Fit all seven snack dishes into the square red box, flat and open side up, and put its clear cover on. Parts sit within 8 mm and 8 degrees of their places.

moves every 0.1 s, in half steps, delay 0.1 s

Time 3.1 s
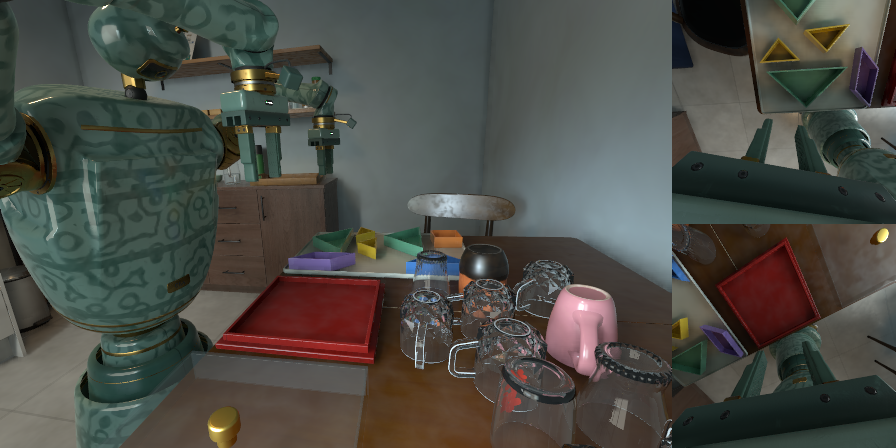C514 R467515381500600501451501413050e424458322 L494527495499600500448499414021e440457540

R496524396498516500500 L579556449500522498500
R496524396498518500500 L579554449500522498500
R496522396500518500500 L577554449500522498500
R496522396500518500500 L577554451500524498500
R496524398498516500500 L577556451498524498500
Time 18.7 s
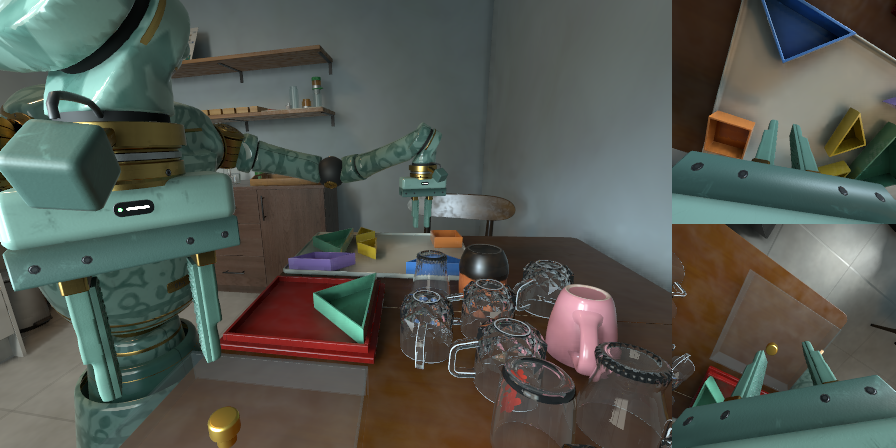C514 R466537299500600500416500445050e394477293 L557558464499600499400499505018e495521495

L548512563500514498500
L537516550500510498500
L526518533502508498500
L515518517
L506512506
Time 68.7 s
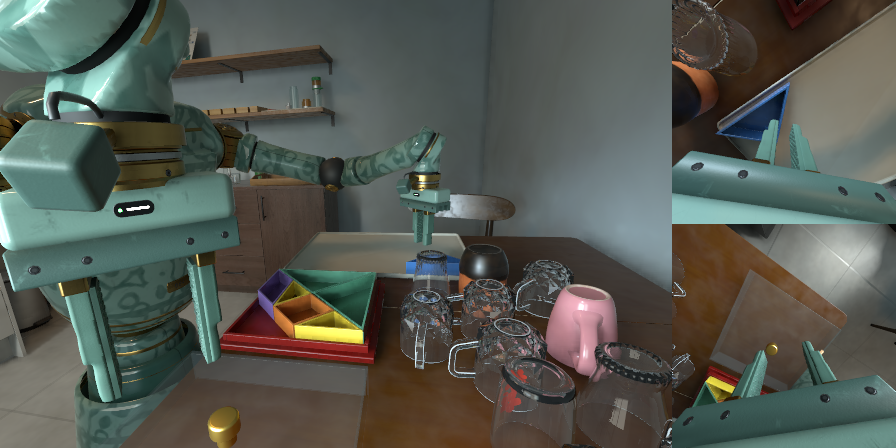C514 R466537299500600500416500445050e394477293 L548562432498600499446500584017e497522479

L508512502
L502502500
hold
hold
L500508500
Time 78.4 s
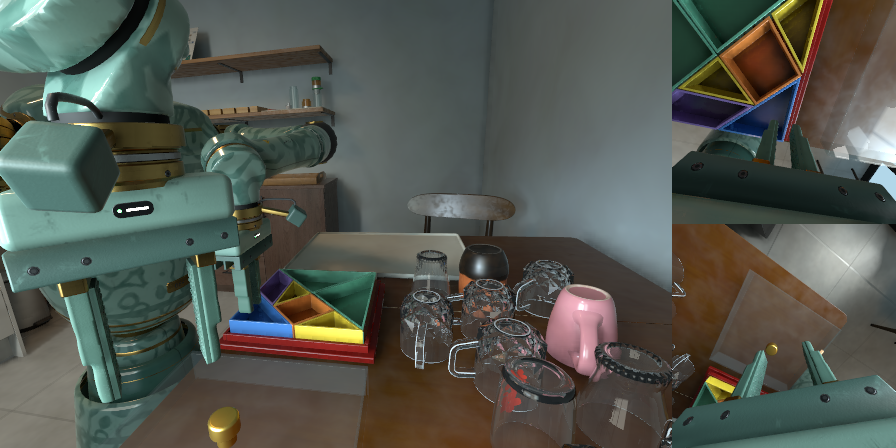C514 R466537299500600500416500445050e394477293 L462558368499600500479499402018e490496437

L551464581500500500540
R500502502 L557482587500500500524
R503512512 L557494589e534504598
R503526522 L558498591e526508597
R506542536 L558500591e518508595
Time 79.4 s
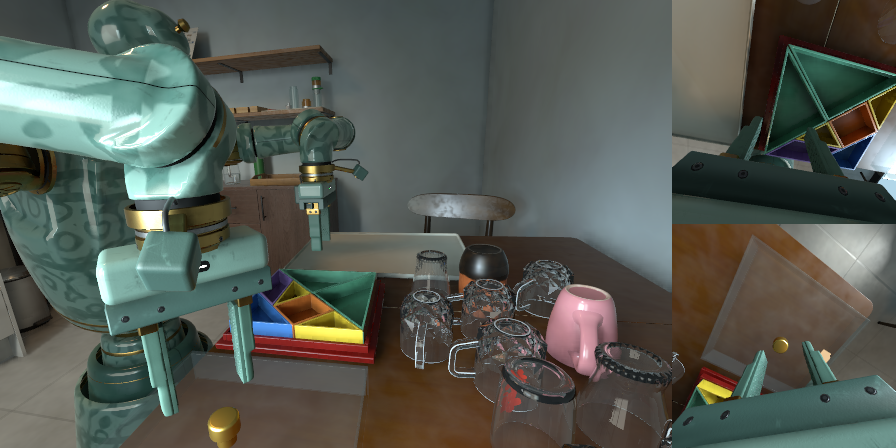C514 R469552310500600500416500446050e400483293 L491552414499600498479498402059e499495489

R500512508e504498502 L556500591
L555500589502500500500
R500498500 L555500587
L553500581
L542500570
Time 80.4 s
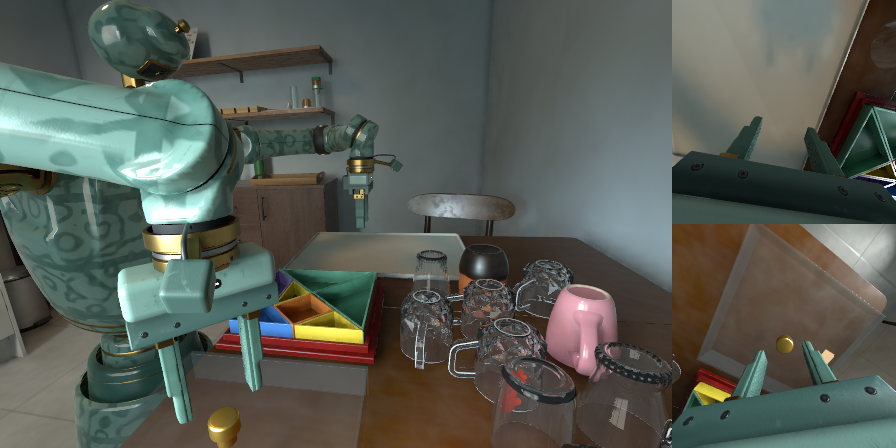C514 R469555312501600500416501446050e401483294 L513552449499600499479499402059e489498517

L498498500
hold
R498500500
R498512500500500502500
R498526500502500502500
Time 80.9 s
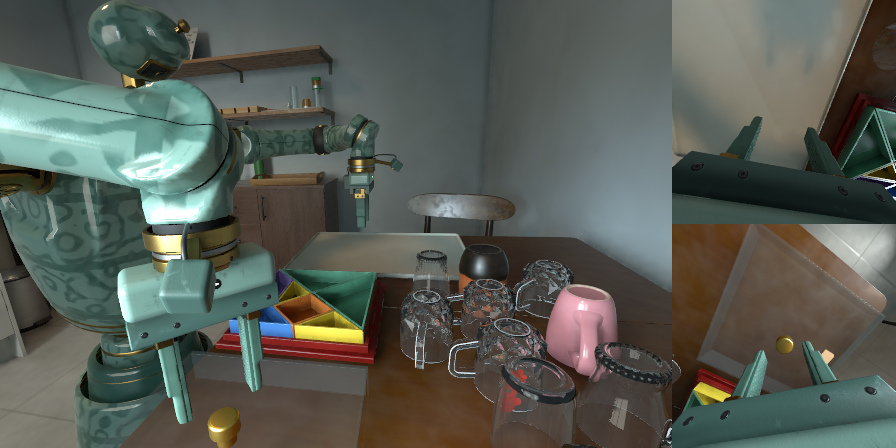C514 R469555311501600500416501446050e401484294 L513552449499600499479499402059e489498517

R498536502
R498536502
R498530502
R500522500
R498514500
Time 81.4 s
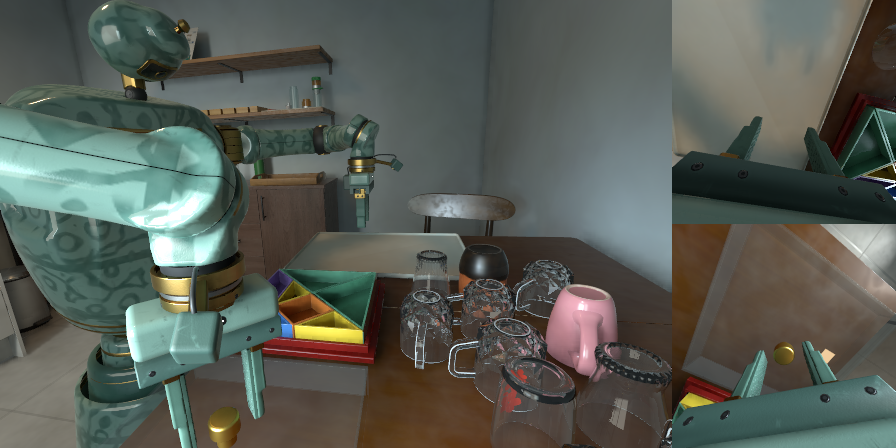C514 R469564312500600501416500446050e402488293 L513552449499600499479499402059e489498517

R498506500
hold
hold
R500500500500500500460
R500500500500500500460
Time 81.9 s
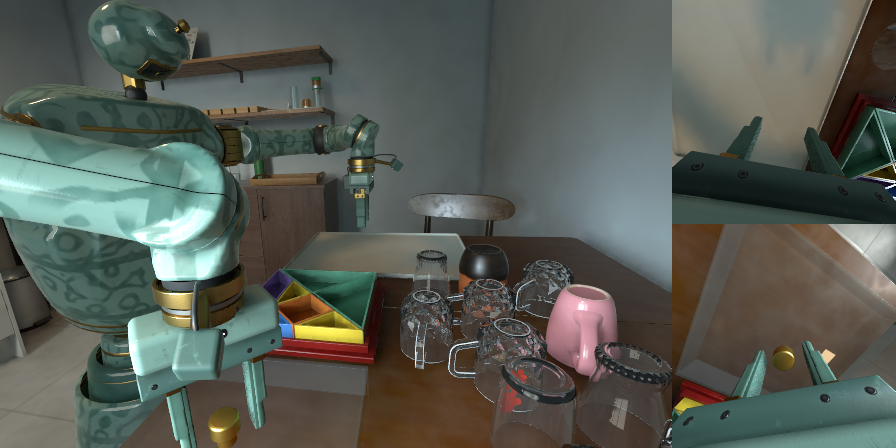C514 R469565311500600501416500446047e402488293 L513552449499600499479499402059e489498517

R500498502500500500468
hold
hold
R498498500
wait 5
R498498500
hold
hold
R498480500
R498458500
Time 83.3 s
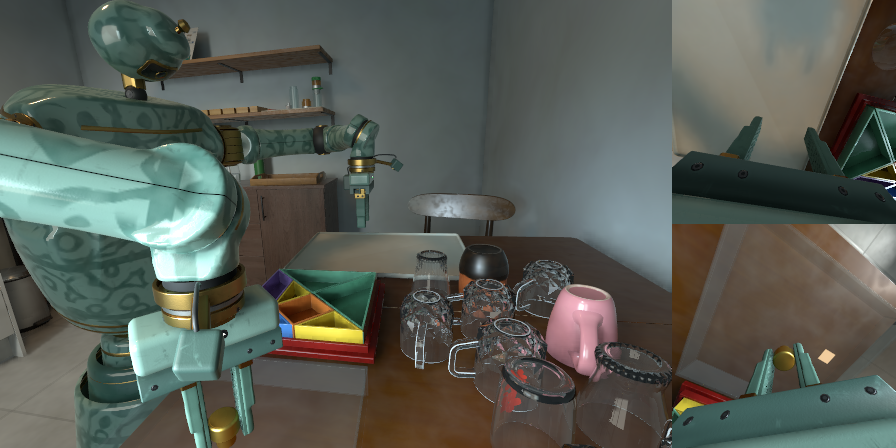C514 R468564311499600501416500446027e402488293 L513552449499600499479499402059e489498517

R500434504
R503420516
R511434547
R519460583
R520482601 L500500502
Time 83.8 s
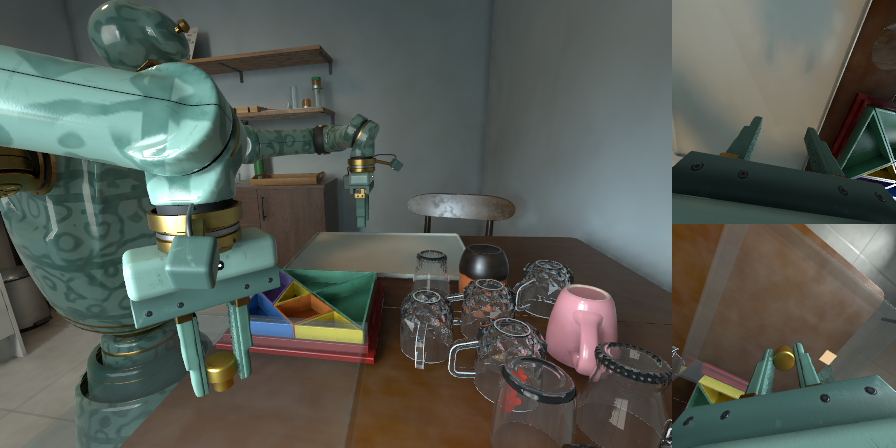C514 R470550318500600501416500446027e405480296 L513552449499600499479499402059e489498517

R520492605
R520498605
R522498605
R522496605
R522496607
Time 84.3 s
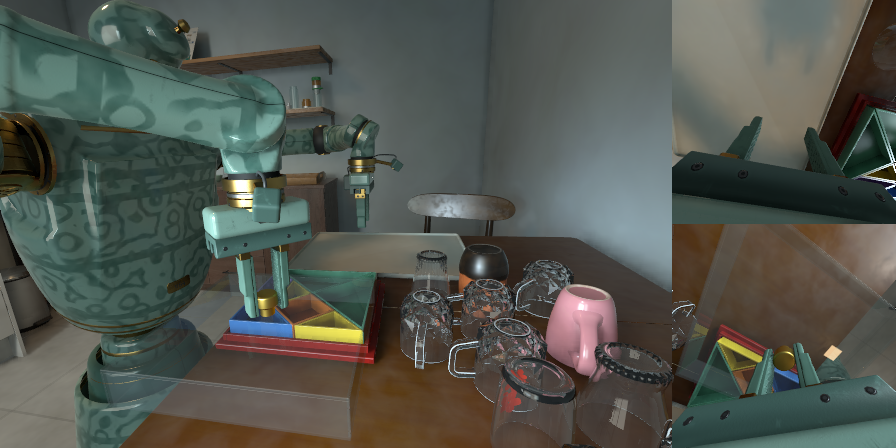C514 R475549346499600501416500446027e420479306 L513552449499600499479499402059e489498517

R522496605
R522498603502502500500
R520500599
R520500595500500498500
R517502583
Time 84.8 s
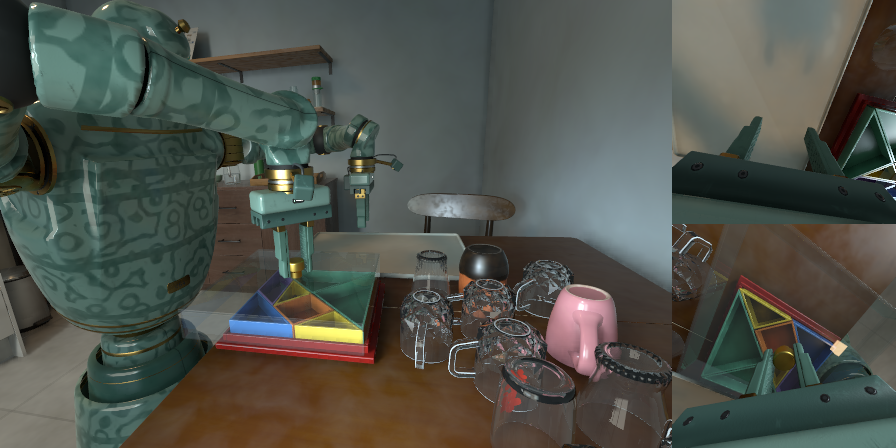C514 R481549373499600501415499447027e436480322 L513552449499600499479499402059e489498517

R514506567
R509506546
R506506528
R503504514
R500502504
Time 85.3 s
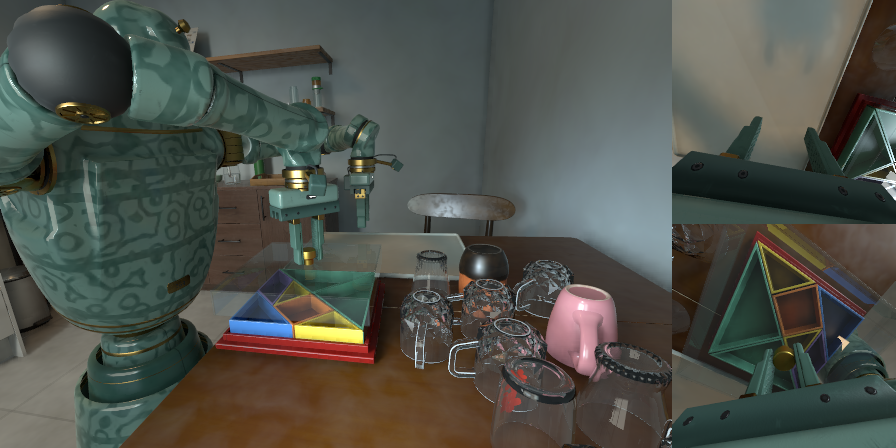C514 R484551387499600501415500447027e442482330 L513552449499600499479499402059e489498517

hold
hold
hold
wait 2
R498506500
R498516498502502500500
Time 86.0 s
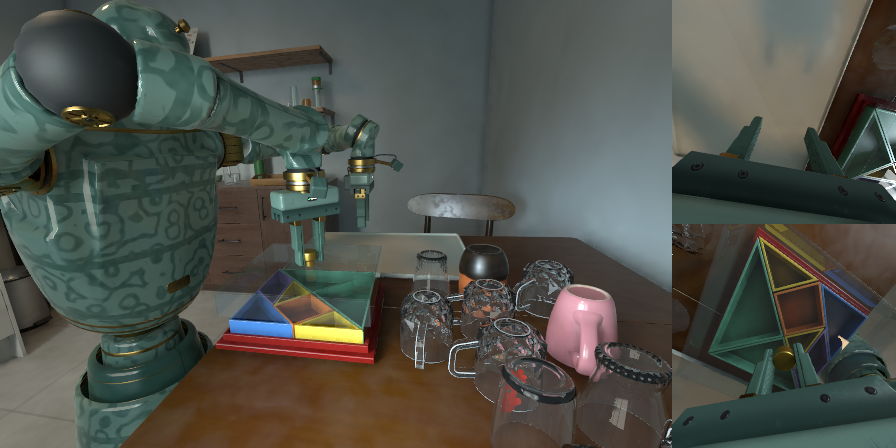C514 R484552387499600501415500447027e442482330 L513552449499600499479499402059e489498517

R498524498
R500526500
R500524502
R498520502
R498518500
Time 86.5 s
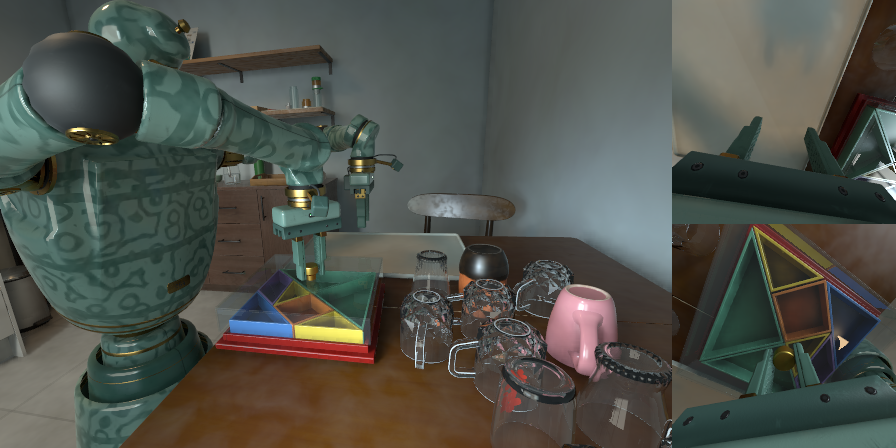C514 R484559387499600501415500448027e442487330 L513552449499600499479499402059e489498517

R498514500
R498510500
R498510500500500500523
hold
hold
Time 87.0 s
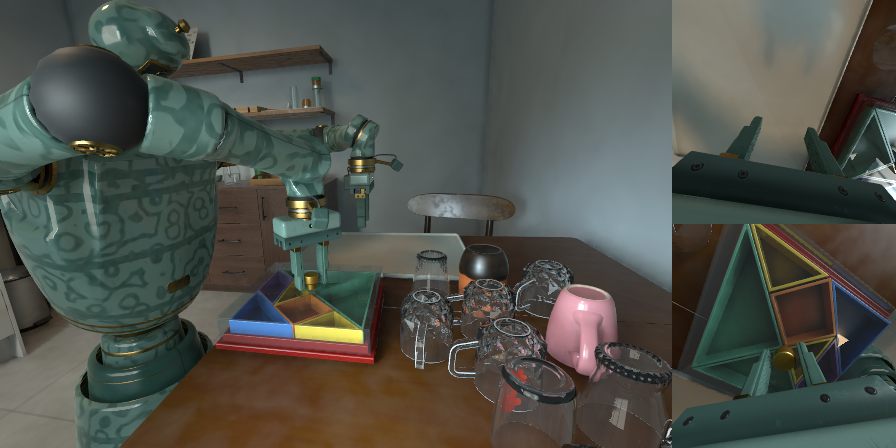C514 R484563386499600502415500448050e443489330 L513552449499600499479499402059e489498517

hold
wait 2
R498480500
R498456500500500500520
R498430496
R497416486
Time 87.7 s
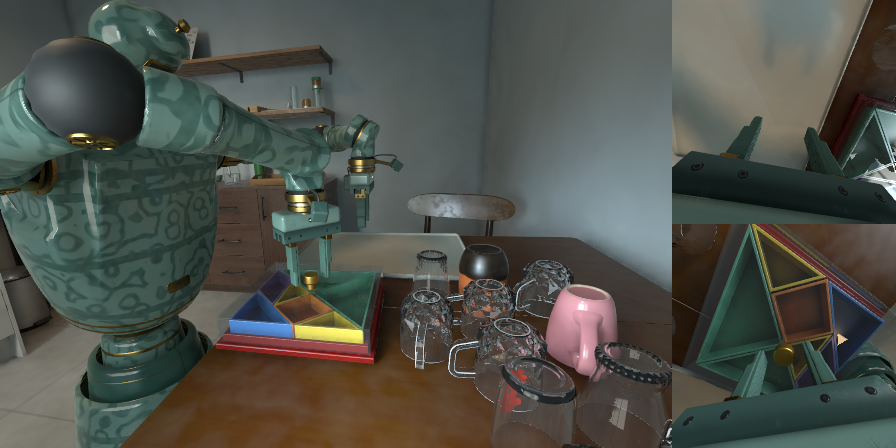C514 R484557386499600502415500448067e442484329 L513552449499600499479499402059e489498517

R492416462
R484430439
R482460431498502500500
R484486433
R487498447
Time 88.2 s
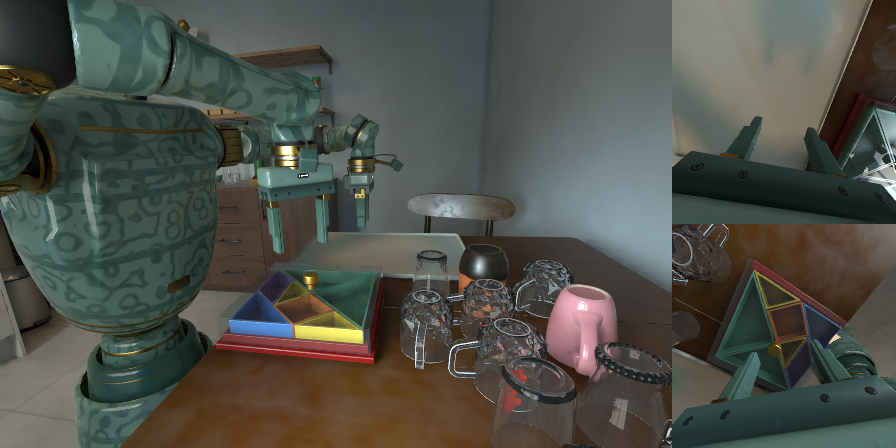C514 R481541374500600501414500448070e432475319 L513552449499600499479499402059e489498517

R490500465
R495500482
hold
hold
R498498500500502500500
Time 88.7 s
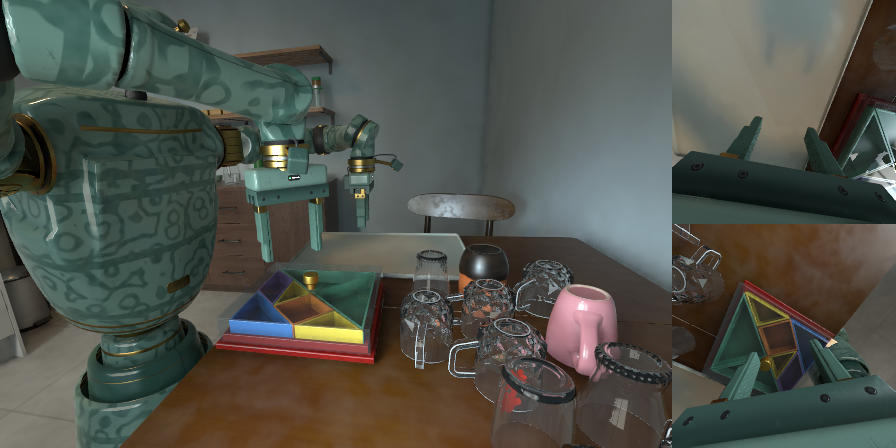C514 R480541367500600501414500448070e429475316 L513552449499600499479499402059e489498517

hold
hold
hold
hold
hold
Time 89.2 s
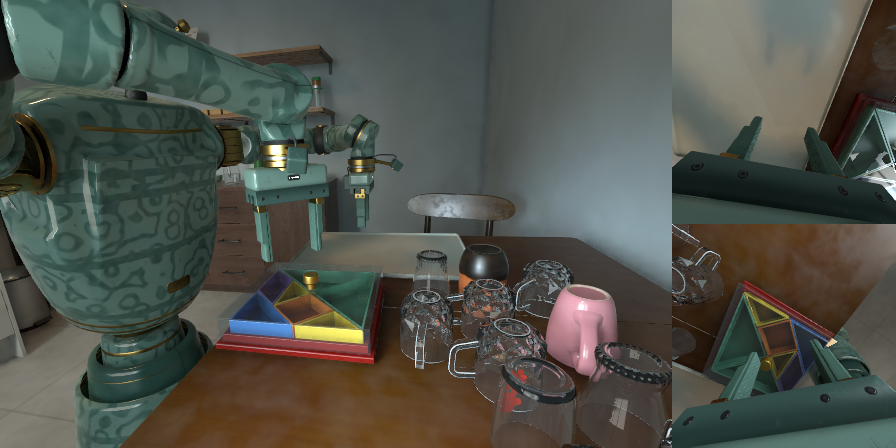C514 R480541367499600501414500449070e429475316 L513552449499600499479499402059e489498517

hold
hold
hold
hold
hold
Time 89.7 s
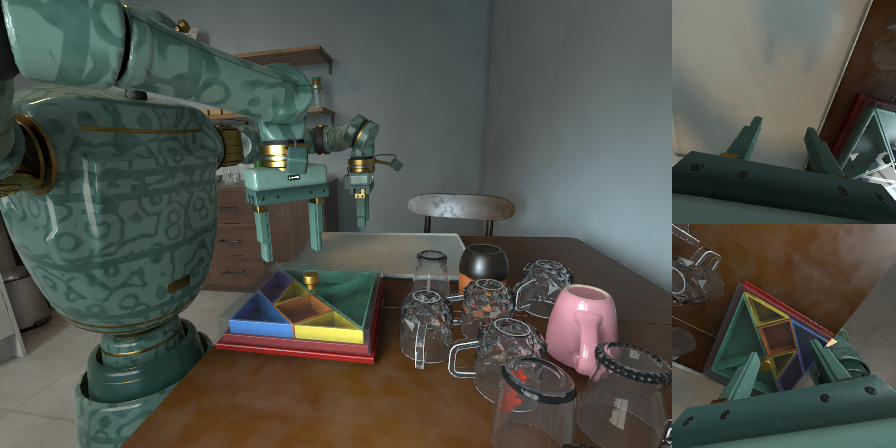C514 R480541367499600501414500449070e429475316 L513552449499600499479499402059e489498517

done
